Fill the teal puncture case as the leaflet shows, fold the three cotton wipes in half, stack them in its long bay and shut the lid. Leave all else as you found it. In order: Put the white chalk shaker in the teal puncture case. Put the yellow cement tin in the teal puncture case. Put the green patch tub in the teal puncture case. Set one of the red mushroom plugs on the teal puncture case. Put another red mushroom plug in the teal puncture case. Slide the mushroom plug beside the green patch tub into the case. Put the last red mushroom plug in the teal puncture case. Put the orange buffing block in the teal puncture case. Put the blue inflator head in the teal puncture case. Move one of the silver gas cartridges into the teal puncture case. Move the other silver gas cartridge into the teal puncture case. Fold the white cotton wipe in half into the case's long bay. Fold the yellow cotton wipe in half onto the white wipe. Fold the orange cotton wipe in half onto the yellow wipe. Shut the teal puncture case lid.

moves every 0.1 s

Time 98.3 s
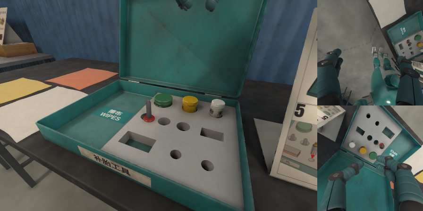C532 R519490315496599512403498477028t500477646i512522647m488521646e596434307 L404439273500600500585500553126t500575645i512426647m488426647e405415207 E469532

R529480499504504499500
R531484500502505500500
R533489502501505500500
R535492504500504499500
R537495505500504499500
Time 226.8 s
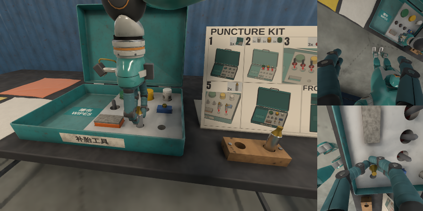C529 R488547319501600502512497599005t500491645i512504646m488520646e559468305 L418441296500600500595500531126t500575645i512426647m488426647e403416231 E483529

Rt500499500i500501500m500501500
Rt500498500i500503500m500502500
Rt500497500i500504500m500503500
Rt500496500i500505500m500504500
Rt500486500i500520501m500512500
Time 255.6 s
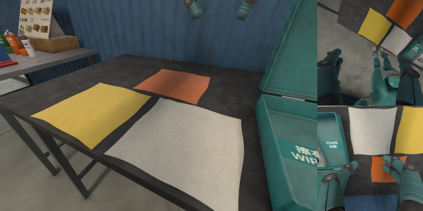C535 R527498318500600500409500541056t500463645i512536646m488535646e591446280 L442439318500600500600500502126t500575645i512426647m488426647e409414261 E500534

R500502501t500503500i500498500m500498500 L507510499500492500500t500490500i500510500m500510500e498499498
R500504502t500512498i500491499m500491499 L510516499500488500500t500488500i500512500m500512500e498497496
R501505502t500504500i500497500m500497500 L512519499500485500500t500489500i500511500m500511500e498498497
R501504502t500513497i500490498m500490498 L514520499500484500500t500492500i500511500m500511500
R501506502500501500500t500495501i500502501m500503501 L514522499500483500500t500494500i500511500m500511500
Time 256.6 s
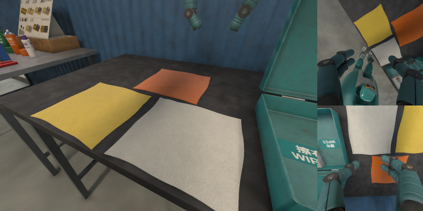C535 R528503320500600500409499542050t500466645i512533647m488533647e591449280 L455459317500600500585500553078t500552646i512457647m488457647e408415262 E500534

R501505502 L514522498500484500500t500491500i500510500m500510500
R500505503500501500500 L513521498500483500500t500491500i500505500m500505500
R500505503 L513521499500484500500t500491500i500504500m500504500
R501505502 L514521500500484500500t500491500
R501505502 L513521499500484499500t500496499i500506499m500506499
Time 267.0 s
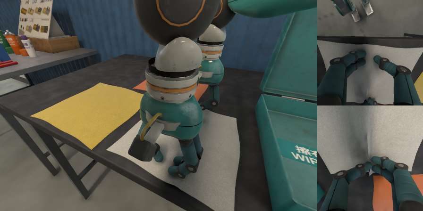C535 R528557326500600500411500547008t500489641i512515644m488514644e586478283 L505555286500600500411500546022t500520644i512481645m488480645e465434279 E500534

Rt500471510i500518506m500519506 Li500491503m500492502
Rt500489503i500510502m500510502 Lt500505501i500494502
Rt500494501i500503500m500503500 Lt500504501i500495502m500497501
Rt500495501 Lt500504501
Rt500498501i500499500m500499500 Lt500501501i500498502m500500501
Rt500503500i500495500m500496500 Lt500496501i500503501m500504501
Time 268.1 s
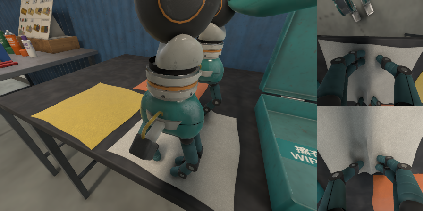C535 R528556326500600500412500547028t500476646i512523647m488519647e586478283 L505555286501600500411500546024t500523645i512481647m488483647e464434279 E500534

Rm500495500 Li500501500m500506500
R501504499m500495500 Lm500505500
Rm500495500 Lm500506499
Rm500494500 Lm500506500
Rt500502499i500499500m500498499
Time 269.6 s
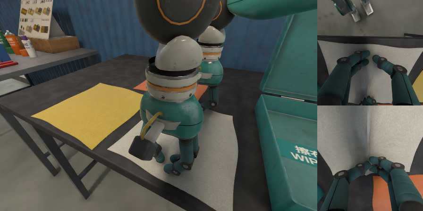C535 R528557327500600500412500547000t500494641i512505643m488503643e586478283 L505555286500600501411500546005t500514646i512492647m488490646e465434279 E500534

Ri500486493m500482491 L500504500t500500499i500505500
R500505499t500519489 L500504500t500497499i500501499
Lt500485493i500510495m500509496
L499502500t500475488i500518491m500518492
R501504499 Lt500471483i500522488m500522489
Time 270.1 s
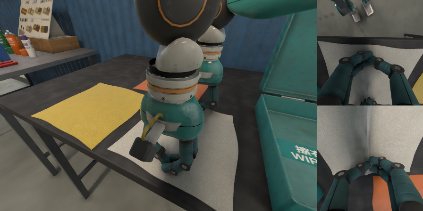C535 R528557326500600500411500547000t500494641i512505643m488503643e586478283 L505556286500600500411500546000t500503641i512499644m488497643e465435279 E500534

R501503499m500482491 L499500501t500479487
L500501501t500480487i500518490
L500502501t500481488
R500500500500500500500i500485493 L500500500
Lm500515492
Rm500481491
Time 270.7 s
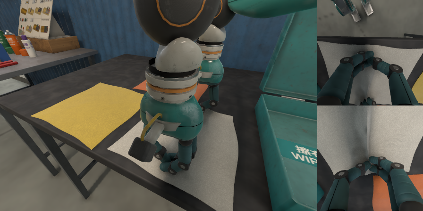C535 R528557326500600500411500546000t500494641i512505643m488503644e586478283 L505556286500600500411500546000t500501641i512500644m488498643e465434279 E500534

Rm500481490
Rt500520488i500485492 Li500517490
Rm500481490 L500500500
R500500500 L500498500
R500498500 L500497500t500484490i500515492m500513493
R500497500 L500496499t500500498i500498499m500497499
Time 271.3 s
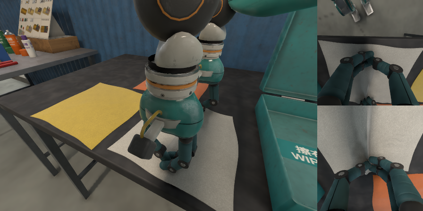C535 R528556326500600500411500546000t500493641i512505643m488503644e586478283 L505555286500600500411500546000t500501641i512500644m488498643e464434278 E500534

R500498500 L500496499t500525504i500474503m500475503
R500498500t500521488 L500497500t500534505i500464503m500466504
R500497500 L500497500t500534504m500468503
R500496500i500485492 Lt500520501i500479500
R500496500m500480489 L500498500
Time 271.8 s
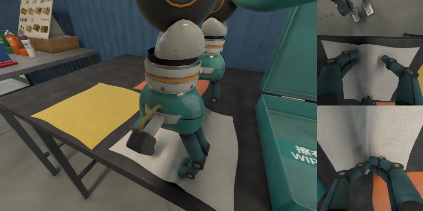C535 R528554326500600500411500547000t500494642i512505643m488503645e586477283 L505553286500600500411500547056t500537645i512465647m488464647e464432278 E500534

R500497499i500484492
R500497499 Lm500499500
R500496500 L500500500
R500496500t500521487
hold
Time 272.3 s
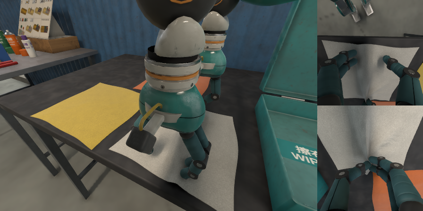C535 R528552326500600500411500546000t500494642i512505644m488503645e587475283 L505552286500600500411500546060t500539645i512462646m488462647e464432278 E500534

L500500500
hold
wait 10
L499502501
L499504502
L498505502499499500500
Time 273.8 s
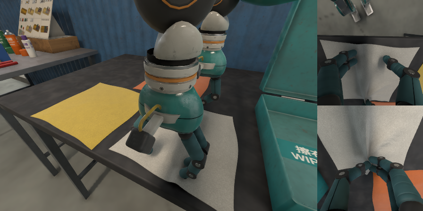C535 R528552326500600500411500547000t500494642i512505644m488503645e587475283 L504553286500600500411500546060t500539645i512462646m488462647e463433278 E500534

L498505502
L499503501500500500500
hold
hold
hold
hold
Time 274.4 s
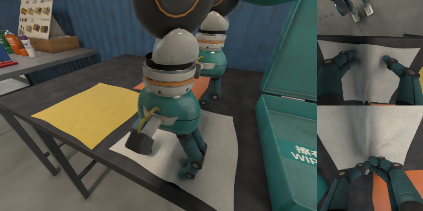C535 R528552326500600500411500546000t500494642i512505644m488503645e587475283 L504554287500600500411500546060t500539645i512462646m488462647e463434279 E500534

L500502500
L500503500
L500504500
L500503500
L500504500
hold
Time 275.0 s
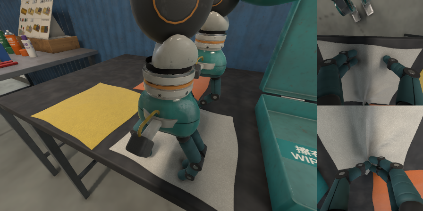C535 R528552326500600500411500547000t500494642i512505644m488503645e587476283 L504555287500600500411501546060t500539645i512462646m488462646e463435279 E500534

Li500500501
R500500501
hold
L500503501
Lt500500501
Li500499501
Lm500499501
L500503500
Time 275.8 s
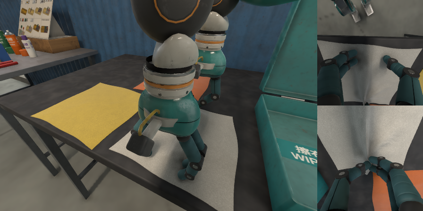C535 R528552326500600500411500546000t500494642i512505644m488503645e587476283 L504555287500600499411500546060t500539646i512462646m488462647e463435279 E500534

Lt500496500i500504501m500504500
Lt500495500i500505500m500505500
hold
L499503501t500495500i500505500m500505500
Lt500499500m500505500
Lm500505500
Li500501500m500505500
Lm500506500
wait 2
Lt500488498i500509499m500510498
Lt500475493i500519496m500519495
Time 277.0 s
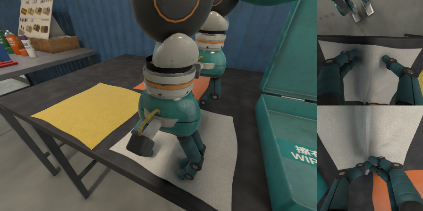C535 R528552326500600500411500547000t500494642i512505644m488503645e587476283 L504555287501600499411501546049t500534645i512465646m488470647e463435279 E500534

Lt500465488i500527493m500527492
Lt500471488i500528492m500524492
L500502500t500480492i500521494m500519494
Lt500489497i500514497m500514497
Lt500493499i500510498m500511498
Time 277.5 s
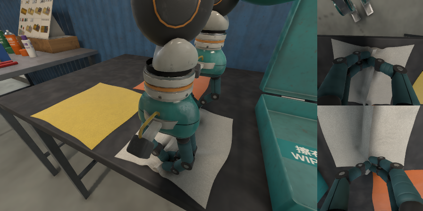C535 R528552326500600500411500546000t500494642i512505644m488503645e587475283 L504556287500600500411500546000t500503636i512493641m488497640e464435279 E500534

L500501500t500491497i500511497m500511497
Lt500488495i500512496m500511496
Lt500487494i500513495m500512495
Lt500486493i500513495
Lt500485492i500514494m500512494
L499501499i500515494m500512494
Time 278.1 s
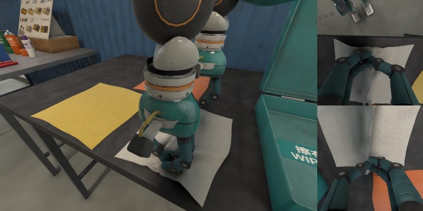C535 R528552326500600500411500547000t500494642i512505644m488503645e587476283 L504556287500600500411500546000t500503639i512495642m488500641e464435279 E500534

L500499499t500485491
R500499500 L500496499t500484491m500513494
R500498500500499500500 L501492499i500516492
R500496501 L501490499t500484491m500514493
R501495501 L501490499t500485491i500512494m500515492
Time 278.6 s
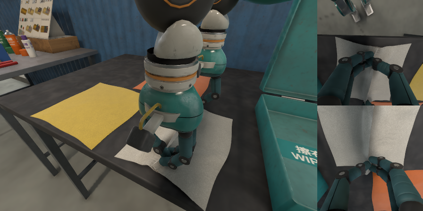C535 R528551326500600500411500546000t500494642i512505644m488503645e587475283 L504552286500600500411500546000t500500639i512500641m488501642e463432278 E500534

R500494501 L501489500t500485491i500512494
R500492501 L502489500t500510506i500493505m500495504
R500494501 L502493500t500507506i500496505m500497504
R500498500 Lm500496503
R500500499499500499500 L500500500t500504502i500498501m500500501
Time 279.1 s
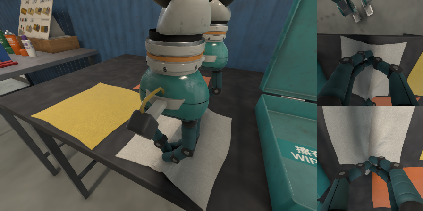C535 R528548327500600500411500546000t500494642i512505644m488503645e587474283 L505548286500600500411500546000t500502643i512498646m488498646e462430277 E500534

Lt500491495i500509495m500509495
R500500500500500500500 Lt500498499i500504498m500504498
Lt500504502i500499501m500499500
R500500500 L500500500i500498501m500498501
Li500498501
Lt500504501i500498500m500498500
Lt500511502i500491501m500491501
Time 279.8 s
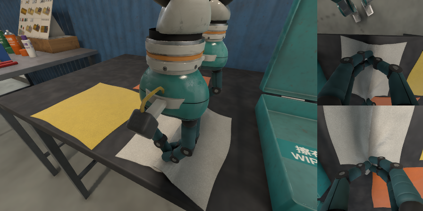C535 R528548327500600500411500546000t500494642i512505644m488503645e587473283 L505548286500600500411500546000t500502642i512498646m488498646e461430277 E500534

Lt500523503i500478502m500478502
Lt500531503i500470502m500473502
Li500476501m500476501
Lm500486500
Lt500504500
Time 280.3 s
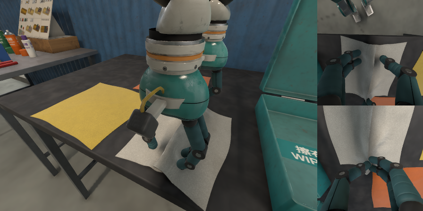C535 R528548327500600500411500546000t500494642i512505644m488503645e587473283 L505548286500600500411500546045t500532645i512470647m488470648e461430277 E500534

Li500498499m500498499
Li500500499
hold
Lt500499500
Li500501500m500501500
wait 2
R500497500
R500494500
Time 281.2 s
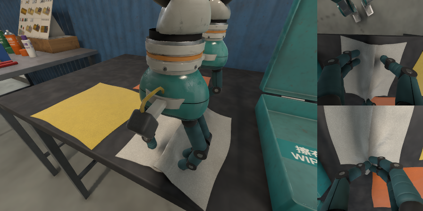C535 R528547327500600500411500546000t500494642i512505644m488503645e587473283 L505548286500600500411500546046t500532645i512469646m488469647e461430277 E500534

R500491500
R500489500
R500488500
R500487500
R500487499
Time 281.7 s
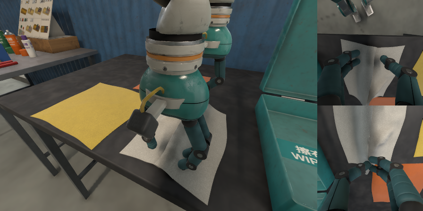C535 R528541327500600500411500546000t500494642i512505644m488503645e588470283 L505548286500600500411500546046t500532645i512469646m488469647e461430277 E500534

R500488499
R500492500
R500495501
R500497500
hold
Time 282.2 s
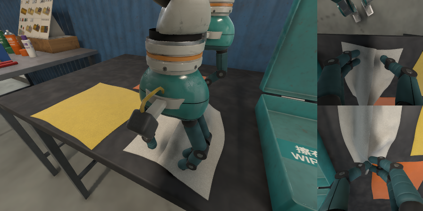C535 R528537326500600500411500546000t500494642i512505644m488503645e588468283 L505548286500600500411500546046t500532645i512469646m488469647e462430277 E500534

hold
hold
L500502501t500497500i500503500m500503500
L500504501t500493499i500505499m500506499
L500506502t500498500i500503500m500502500
L500507503t500492499i500507499m500507499
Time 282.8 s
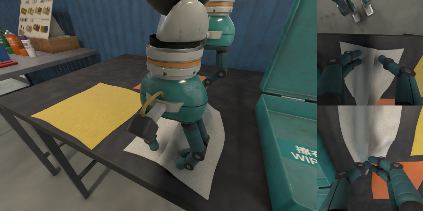C535 R528537326500600500411500546000t500494642i512505644m488503645e588468283 L505550287500600500411500546038t500528645i512473646m488473646e462431278 E500534

L500507503t500501501i500500501m500499501
L501507503
L501507503
L500507503m500499500
L500506502i500499500
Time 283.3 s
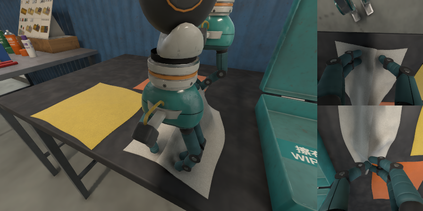C535 R528537326500600500411500546000t500494642i512505644m488503645e588468283 L505554289500600499411500546039t500529646i512473647m488472647e463434279 E500534

L500504502
hold
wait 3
L500501500
L500502500
L500503500
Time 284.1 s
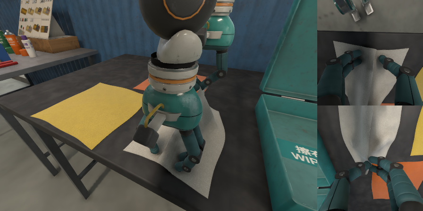C535 R528537326500600500411500546000t500494642i512505644m488503645e588468283 L505555289500600500411500546039t500529646i512472647m488473647e463436279 E500534

hold
L500503500m500499500
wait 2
Lt500508500i500492500m500491500
L499502500t500519500i500481500m500480500
Lt500531498i500469498m500469498
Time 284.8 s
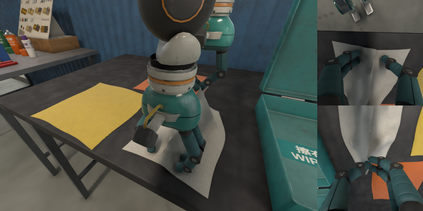C535 R528538326500600500411500546000t500494642i512505644m488503645e588468283 L505555289500600500411500546057t500540646i512466646m488465646e463436280 E500534

L501501499t500537496i500459497m500460496
Lt500531495i500462495m500463495
L501502499t500508500i500473495m500483498
Lt500494502i500498500m500504502
Li500512503m500512503
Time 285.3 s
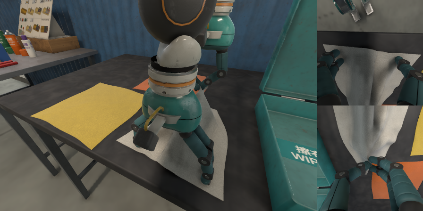C535 R528537327500600500411500546000t500494642i512505644m488503645e588468283 L505556289500600500411500546119t500566644i512427643m488432645e463436280 E500534

L500502500t500492502i500516504m500511503
Lt500493502i500508503m500505502
Lt500480503i500514504m500514503
Lt500466501i500523504m500524503
L500503500500500500500t500459498i500530502m500530501
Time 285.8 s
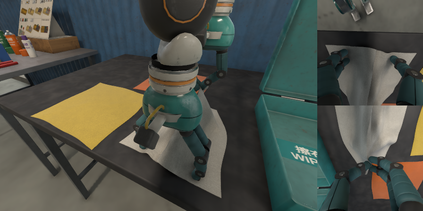C535 R528538327500600500411500546000t500494642i512505644m488503645e588468283 L505555289500600500411500546088t500551647i512444648m488447648e463436279 E500534

hold
Lt500479496i500520499m500517499
Lt500496499i500515499m500509499
Lt500506501i500510499m500504499
Lt500498500i500518498m500513498
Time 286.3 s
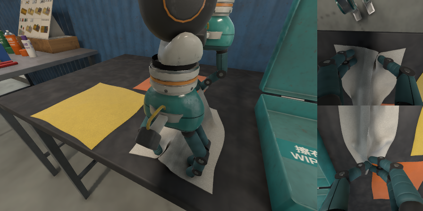C535 R528538326500600500411500546000t500494642i512505644m488503645e588468283 L506555289502600499411502546051t500527644i512456647m488461647e463436280 E500534

R500500501 Lt500498499i500515498m500512498
Lt500499500i500513499m500508499
Lm500503500
Lt500502501
Li500509500
L499500500500500500500t500504501i500508500m500499500
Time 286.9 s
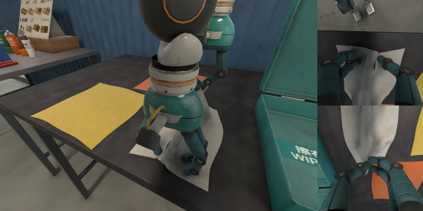C535 R528538327500600500411500546000t500494642i512505644m488503645e588468283 L506555289501600499411502546042t500525644i512461646m488471646e463436280 E500534

L497499501500500501500t500511502i500501501m500492501
L497497501501500502500t500521502i500490501m500483501
L498493501t500523501i500484500m500480500
L500490500t500517500
L500488500
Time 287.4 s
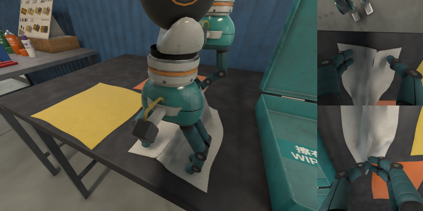C535 R528537327500600500411500546000t500494642i512505644m488503645e588468283 L505552289500600500411500546081t500550646i512452647m488452647e462434279 E500534

L500488500
L500489499
L500490499
L500492500500501500500
L500496501
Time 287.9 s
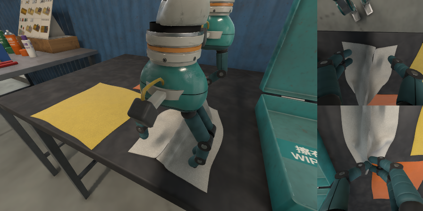C535 R528537327500600500411500546000t500494642i512505644m488503645e588468283 L505547289500600500412500547084t500551646i512450647m488450646e460430278 E500534

hold
L500500500
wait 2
L502501499t500491500i500507500m500507500
L503501498t500486500i500512500m500513500
L504501498i500512500m500513500
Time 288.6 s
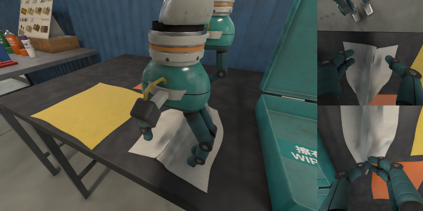C535 R528537327500600500411500546000t500494642i512505644m488503645e588468283 L506547288500600500412500547067t500542646i512458647m488458646e461430277 E500534

L505501497i500512500m500512500
L506501496t500494500i500512500m500512500
L506501497t500489500i500512500m500512500
L506501497t500488500i500512500m500512500
L506502496499499500500t500487500i500512500m500512500
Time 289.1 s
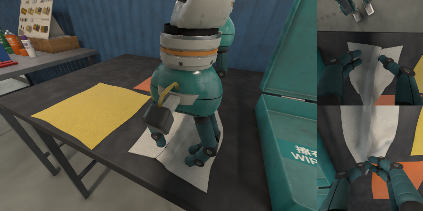C535 R528537327500600500411500546000t500494642i512505644m488503645e588468283 L509547287500600500411500546036t500528646i512474647m488475646e464430277 E500534

L506501496t500487500i500512500m500512500
L505501497500500500500t500496499i500502500m500502500
L506501497t500486495i500510497m500509497
L506502497t500496500i500502500m500502500
L506502497t500488496i500510497m500510497
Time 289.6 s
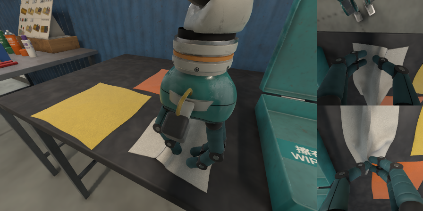C535 R528537327500600500411500546000t500494642i512505644m488503645e588468283 L512548285500600500411500546012t500514644i512485646m488485645e466431277 E500534

L505501497t500502502i500500501m500500501
L505501497t500495498i500505499m500504499
L506501497t500486494i500511496m500510496
L506502497t500498500i500501500m500501500
L505502497t500507503i500496502m500496502
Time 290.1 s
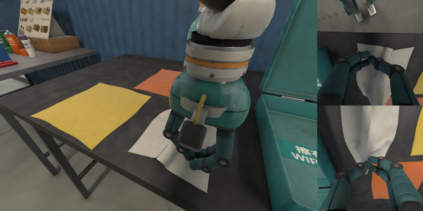C535 R528538327500600500411500546000t500494642i512505644m488503645e588468283 L515549283500600500411500546000t500505641i512492644m488492644e469432276 E500534

L504503497
L503504498
L502505499
L501505499
L501505499
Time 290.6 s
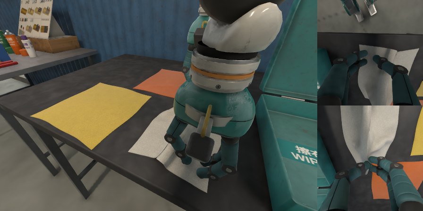C535 R528538327500600500411500546000t500494642i512505644m488503645e588468283 L517551282500600500411500546011t500515645i512486646m488486646e471433276 E500534

L500506500
L500507500
L500507500
L500505500
L500503500
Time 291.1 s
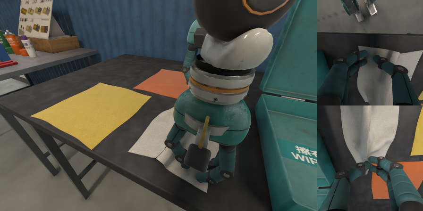C535 R528538327500600500411500546000t500494642i512505644m488503645e588468283 L517554282500600500411500546011t500515645i512486646m488486646e473436276 E500534

hold
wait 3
L500501500
L500502500
L500502500
L500501500
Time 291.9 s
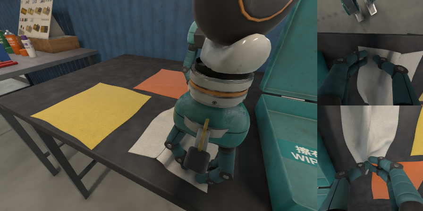C535 R528538327500600500411500546000t500494642i512505644m488503645e588468283 L517555282500600500411500546011t500515645i512486646m488486646e473436276 E500534

L500501500
L500502500
L500501500
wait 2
L501501499
L503501498t500500501
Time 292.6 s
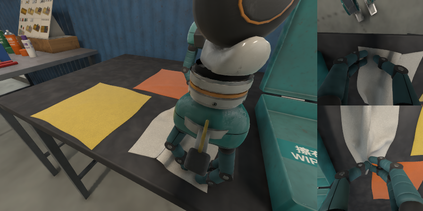C535 R528538327500600500411500546000t500494642i512505644m488503645e588468283 L517555282500600500411500546011t500515645i512487646m488486646e473436276 E500534

L506501496m500500501
L507501496i500498501
L507501496m500499501
L507501495t500498499
L507501495t500497499m500498501
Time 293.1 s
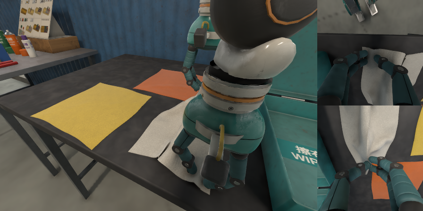C535 R528538327500600500411500546000t500494642i512505644m488503645e588468283 L520555280500600500411500546012t500517646i512487647m488487646e476437275 E500534

L506501496
L506501496m500497501
L506501496t500498499i500498500
L507501495
L507501495m500496501
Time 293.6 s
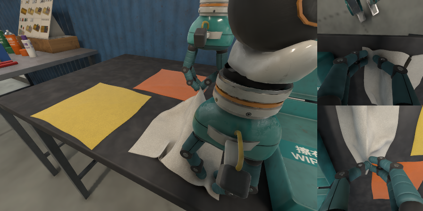C535 R528538327500600500411500546000t500494642i512505644m488503645e588468283 L523555278500600500411500546010t500514645i512486646m488488646e478437274 E500534

L507501495i500498501
L506501496i500498501m500495501
L506501496
L506501496
L507501496t500500499m500496501
